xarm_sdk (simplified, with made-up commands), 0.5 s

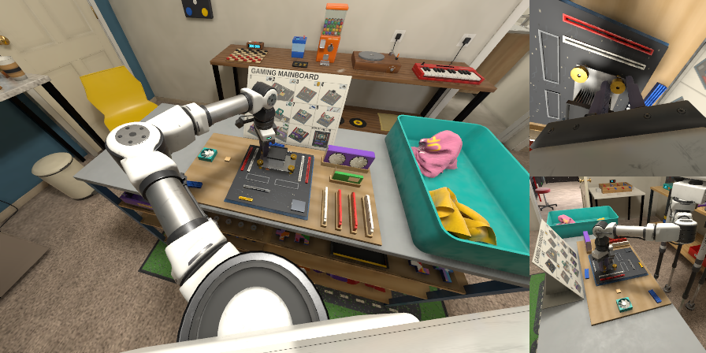R 772 -65 885, 0 1 -100, 98 20 0, 29. Base. Camera 246 -9 1369, 63 -7 -77, -11 -99 0
arm.set_servo_cartesian([772.4, -64.5, 885.2, 179.9, -0.3, 101.6])
arm.set_gripper_position(224)
base.move(0.0, 0.0, 0.0)

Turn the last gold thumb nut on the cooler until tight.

arm.set_servo_cartesian([772.4, -64.6, 885.1, 179.9, -0.3, 63.6])
arm.set_gripper_position(139)
